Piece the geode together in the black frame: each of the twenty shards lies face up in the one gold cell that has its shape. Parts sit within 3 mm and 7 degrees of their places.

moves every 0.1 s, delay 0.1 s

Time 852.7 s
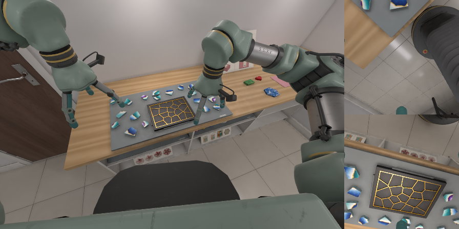C551 R531590331500600500400500492142t500418647i571541647m429541647e598546317 L437573316500600500600500509142t500582647i571459647m429459647e377531285 E495551

R500499499 L500499499
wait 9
B501501503
B502505512
B505510524
B507515536
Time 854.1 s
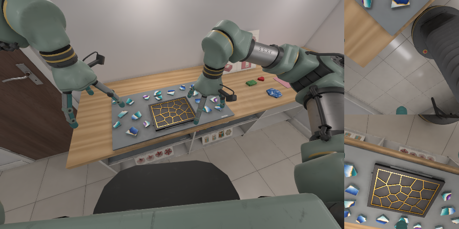C551 R530590331500600500400500492142t500418647i571541647m429541647e598546316 L437572316500600500600500509142t500582647i571459647m429459647e377531286 E495551

B509520547
L496500499 B510525557
R498498498 B512528566
B513530572
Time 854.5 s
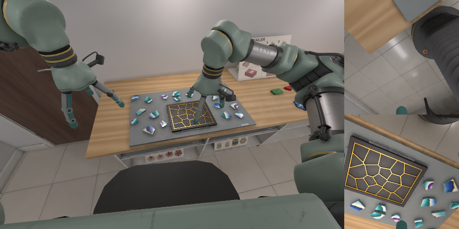C551 R530590331500600500400500492142t500418647i571541647m429541647e600546314 L437573316500600500600500509142t500582647i571459647m429459647e379531287 E495551

B513532576
B513533578
B514533579
B514533578
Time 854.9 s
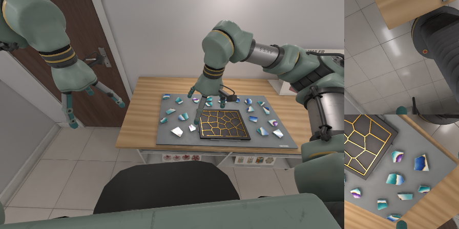C551 R531590331500600500400500492142t500418647i571541647m429541647e602546313 L437573316500600500600500509142t500582647i571459647m429459647e380531287 E495551

B513532574
B512529569
B511526561
B509522552
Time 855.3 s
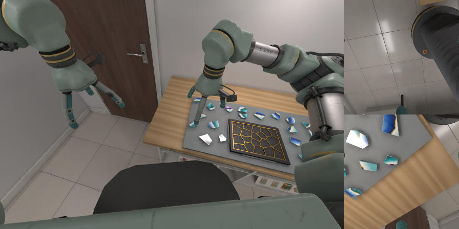C551 R531590331500600500400500492142t500418647i571541647m429541647e602546313 L437573316501600500600499509142t500582647i571459647m429459647e381531287 E495551

B507517542
B506512531
B504508518
hold
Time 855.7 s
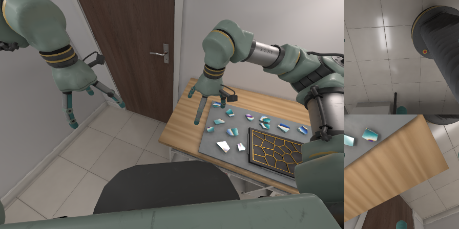C551 R531590331500600500400500492142t500418647i571541647m429541647e600546316 L438573316501600500600499509142t500582647i571459647m429459647e379531286 E495551

hold
hold
hold
hold
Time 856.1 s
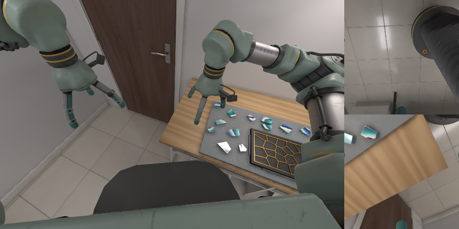C551 R531590331500600500400500492142t500418647i571541647m429541647e598546317 L437572316500600500600500508142t500582647i571459647m429459647e377531285 E495551

hold
E496500
E476497
E446494
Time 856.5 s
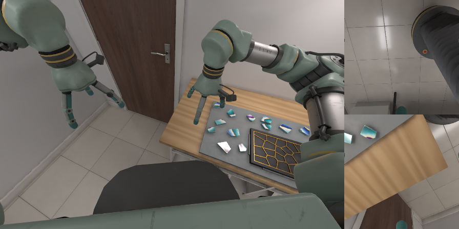C551 R530590332500600500400500491142t500418647i571541647m429541647e597546318 L436573316500600500600500509142t500582647i571459647m429459647e377531284 E495551

E418491
E407490
E420491
E449495
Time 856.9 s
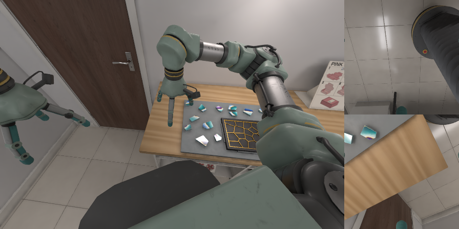C549 R496591335500600500408500460142t500418647i571541647m429541647e564547343 L412573291500600500592500540142t500582647i571459647m429459647e365532242 E476549

hold
hold
hold
hold
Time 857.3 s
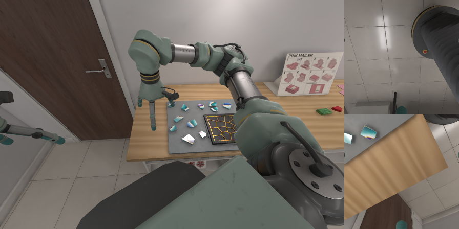C548 R482591334500600500414500449142t500418647i571541647m429541647e549547350 L405574279500600500586500552142t500582647i571459647m429459647e365532224 E469548

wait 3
R502500500
R505501503499498501500
R509503508498496502500e513510500
R514505513498494503500e520515499
R519507518498493504500e527517498
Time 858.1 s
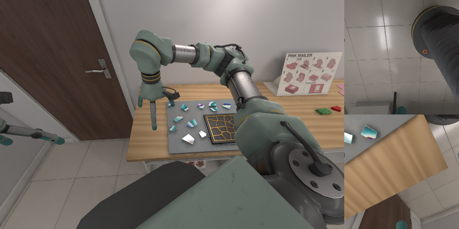C548 R483592335499600499415499447142t500418647i571541647m429541647e551548351 L405574279500600500586500552142t500582647i571459647m429459647e365532224 E469548

R525511523498491505500e533521495
R532513527498489505500e540523493
R539514531499488506500e546524489
R548517533500487505500e552525485
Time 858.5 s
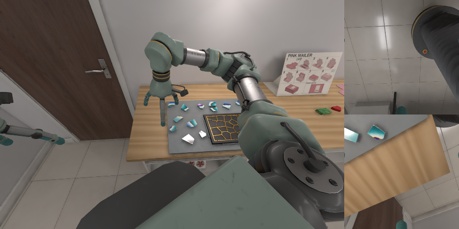C548 R490595342495600496421493439142t500418647i571541647m429541647e561555349 L405574279500600500586500552142t500582647i571459647m429459647e365532224 E469548

R557517535501486504500e557523480
R567518536503485503500e560519475
R577518535504485501500e562514470
R588517533505485498500e564507465
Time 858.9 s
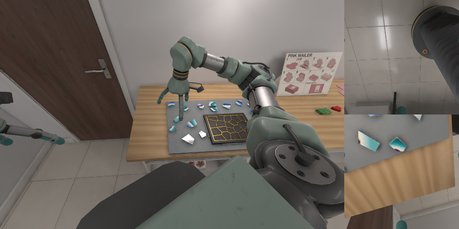C548 R507601353490599495432489428142t500418647i571541647m429541647e579562343 L405574279500600500586500552142t500582647i571459647m429459647e365532224 E469548

R598514528505486495500e564499460
R606510523505487492500e562492456
R610504516505488490500e557484454
R609497510504488488500e551476454
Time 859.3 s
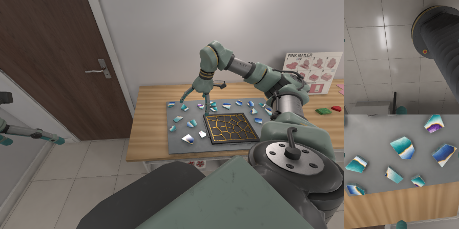C548 R537606364493600498444495418142t500418647i571541647m429541647e601563330 L405574279500600500586500552142t500582647i571459647m429459647e364532224 E469548

R604490504503488486500e543470457
R595484500502489485500
R585479497502490485500
R573476495501491486500e520469469
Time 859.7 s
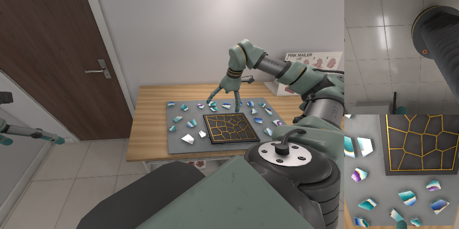C548 R571605367507600502455505411142t500418647i571541647m429541647e616554315 L405573279500600500586500552142t500582647i571459647m429459647e364532224 E469548

R561476494500492488500e514469475
R548477494500493490500e510472480
R536481495500494492500
R523486496500496494500
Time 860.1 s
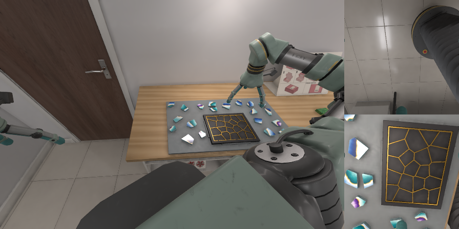C548 R593598366520598504465511407142t500418647i571541647m429541647e622543306 L405574279500600500586500552142t500582647i571459647m429459647e364532225 E469548

R513491497
hold
hold
hold
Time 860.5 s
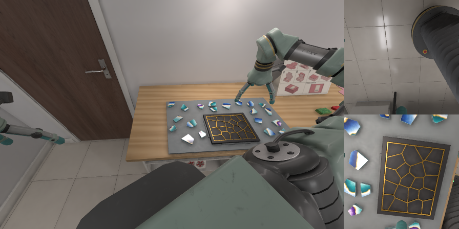C548 R600595366525597505469513406142t500418647i571541647m429541647e623540303 L405574279500600500586500552142t500582647i571459647m429459647e364532225 E469548

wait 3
R499498497
R499498496
hold
hold
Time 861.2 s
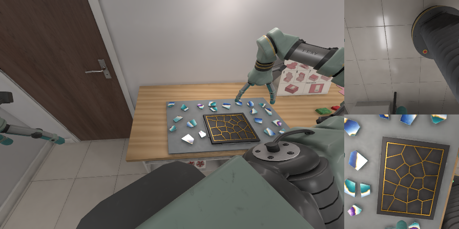C548 R600594365525597505469513406142t500418647i571541647m429541647e623539303 L405574279500600500586500552142t500582647i571459647m429459647e364532225 E469548

hold
hold
R492505503501505501500t500508500i493496500m507496500
R483512510502510503500t500512500i490494500m510494500
R470523519503517505500t500511500i490494500m510495500
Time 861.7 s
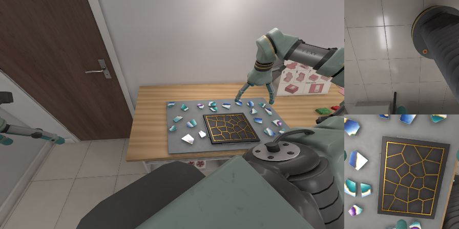C548 R599595366525597505466513407138t500423647i567538647m434538647e623540303 L405573279500600500586500552142t500582647i571459647m429459647e364532225 E469548

R461532526504523507500t500508499i491495499m509495499
R453539531505528508500t500506500i491495500m509495500
R449543533505531508500t500505500i490495500m509494500
R447544534504533508500t500506500i490494500m510494500e460550540
